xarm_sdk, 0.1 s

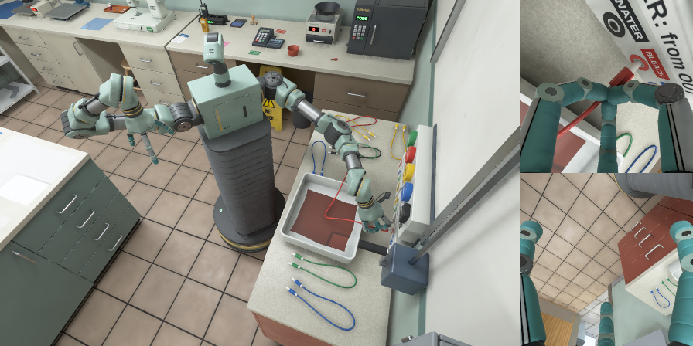R 218 -345 440, 0 0 -100, 57 82 0, 142, tips 0 -82 147, 71 41 147, -71 41 147. L 739 332 96, 43 27 -86, 71 48 51, 1, tips 0 9 131, 8 -1 135, -8 -1 135. Base. Camera 1023 -222 1132, -58 19 -79, 41 91 -8
right.set_servo_cartesian([218.1, -345.4, 440.2, 179.8, 0.0, 145.1])
right.set_gripper_position(850)
right.move_thumb(0.0, -81.8, 146.7)
right.move_index(70.7, 40.8, 146.7)
right.move_middle(-70.7, 40.8, 146.7)
left.set_servo_cartesian([739.3, 331.9, 96.0, 149.1, 0.9, 123.9])
left.set_gripper_position(6)
left.move_thumb(0.0, 9.0, 131.3)
left.move_index(8.0, -1.4, 134.9)
left.move_middle(-8.2, -1.0, 135.1)
base.move(0.0, 0.0, 0.0)

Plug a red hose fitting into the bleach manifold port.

right.set_servo_cartesian([218.2, -345.4, 440.2, 179.8, 0.0, 145.1])
left.set_servo_cartesian([742.5, 335.0, 98.6, 149.1, 0.9, 123.8])
left.set_gripper_position(0)
left.move_thumb(0.0, 7.1, 130.3)
left.move_index(-2.0, 1.6, 127.9)
left.move_middle(1.8, 1.0, 128.1)
base.move(0.0, -0.1, 0.0)
